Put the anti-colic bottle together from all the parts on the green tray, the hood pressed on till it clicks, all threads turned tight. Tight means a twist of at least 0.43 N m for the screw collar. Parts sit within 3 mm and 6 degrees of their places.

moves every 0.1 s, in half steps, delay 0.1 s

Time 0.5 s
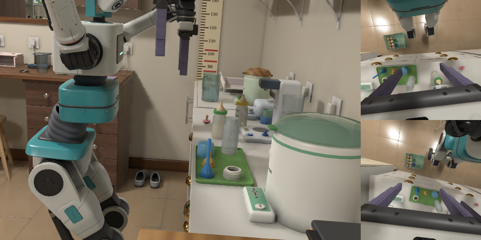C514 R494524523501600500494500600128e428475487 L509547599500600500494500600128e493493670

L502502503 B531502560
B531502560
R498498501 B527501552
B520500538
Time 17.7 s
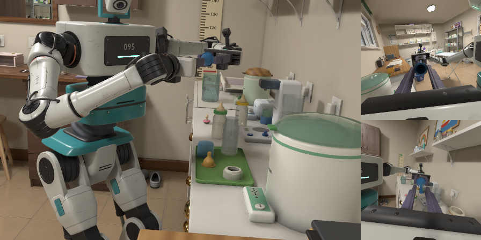C514 R517530540543500590590500457031e422565483 L527530560457501409409500543044e539531694

R470512442489514505500 L519510526520502490500
R459526441486520508540 L517516513529502486500
R457550472486520508540 L520520503535500484500
R462570513487520509540 L520520503535500484500
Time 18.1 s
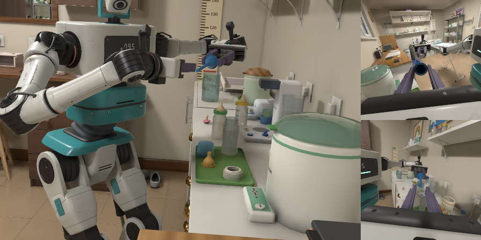C514 R510534529553509584584500446031e410562479 L531533565458520412410500543044e538529696

R477584534487520509540 L520520508535500484500
R494590536487518509529 L520520508535500484500e522482469
R511592529489516508500e469502505 L522520506535500484500e527476466
R524592522490516510500 L522518506534500483500
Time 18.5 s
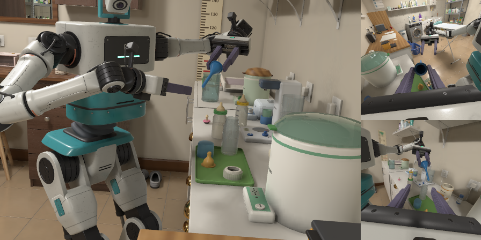C514 R507553536564521574576500435071e394563480 L535537566462548421410500543044e543527690

R527590520490516510500 L521518509534500483500
R526584518491516509500 L520516510535500484500
R521566512493512507500 L520516510535500484500
R514544509496508505500 L521516509535500484500
